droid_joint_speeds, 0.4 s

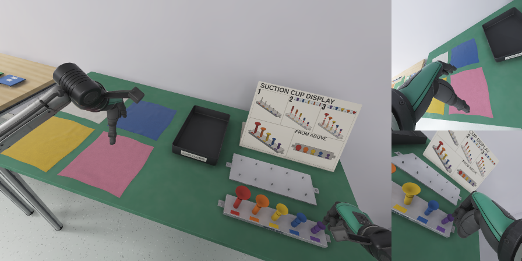R joints -30 48 42 134 40 -68 31, 404 -442 87, 17 -5 -98, 93 -31 18, 0, tips 21 44 80, 17 48 125, 6 44 74, -10 40 66, -22 38 60. L joints 91 43 -64 90 59 -84 42, 622 192 228, 0 0 -100, -100 -1 0, 96, tips 15 12 123, 21 -106 124, 4 -106 125, -13 -107 122, -28 -104 102. Torso joints 242. Base. Camera 191 21 619, 74 -11 -67, -4 -99 11

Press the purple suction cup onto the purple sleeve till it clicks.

[0.00, -0.01, -0.01, -0.01, -0.01, 0.02, 0.00, 1.00, 0.000, 0.000, 0.000, 0.000, 0.000, 0.000, 0.000, 0.000, 0.000, 0.000, 0.000, 0.000, 0.000, 0.000, 0.000, 0.00, 0.00, 0.00, 0.00, 0.00, 0.00, 0.00, 0.00, 0.000, 0.000, 0.000, 0.000, 0.000, 0.000, 0.000, 0.000, 0.000, 0.000, 0.000, 0.000, 0.000, 0.000, 0.000, 0.000, 0.000, 0.000, 0.000]
